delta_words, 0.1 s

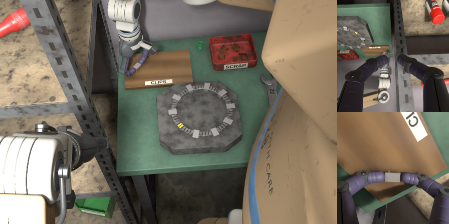R -144 886 748, 1 100 2, -57 2 -82, 23, tips 0 -20 130, 0 20 130. L -189 606 339, -4 83 56, -100 0 -7, 14, tips 0 15 146, 0 -15 147. Base. Camera 896, -5 83 55, 100 6 0

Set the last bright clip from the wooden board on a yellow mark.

R right 1 down 2 tipaway 0 close 5t500502500i500496501 L left 1 tipaway 0 open 1t500500500i500500500 B500500500
